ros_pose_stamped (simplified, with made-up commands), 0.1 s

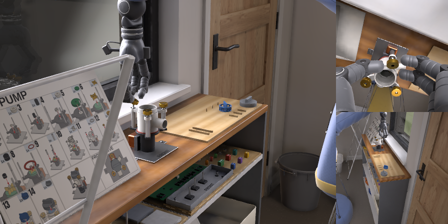R 688 210 1011, 0 0 -100, 34 -94 0, 29, tips 0 -26 158, 15 25 159, -15 24 160. Camera -175 1274 1427, 54 -78 -32, -82 -57 0
pose: {position: {x: 0.6876, y: 0.2098, z: 1.0115}, orientation: {x: 0.985, y: 0.173, z: 0.002, w: 0.001}}
gripper: {position: 0.0285}
thumb: {thumb_x: 0.0000, thumb_y: -0.0265, thumb_z: 0.1582}
index: {index_x: 0.0152, index_y: 0.0247, index_z: 0.1594}
middle: {middle_x: -0.0152, middle_y: 0.0243, middle_z: 0.1599}

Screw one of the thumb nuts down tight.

pose: {position: {x: 0.6873, y: 0.2096, z: 1.0104}, orientation: {x: 0.985, y: 0.174, z: 0.024, w: -0.006}}
gripper: {position: 0.0321}
thumb: {thumb_x: 0.0000, thumb_y: -0.0285, thumb_z: 0.1582}
index: {index_x: 0.0152, index_y: 0.0267, index_z: 0.1594}
middle: {middle_x: -0.0152, middle_y: 0.0262, middle_z: 0.1599}
